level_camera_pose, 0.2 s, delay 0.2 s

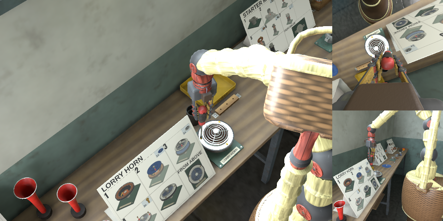R 37 1304 900, -2 100 -2, -93 -3 -37, 30. Base. Camera 1552, -6 82 58, 100 7 0
R509826475498600498407497463030 B500500500

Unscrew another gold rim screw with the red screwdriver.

R510825475498600499401498510000
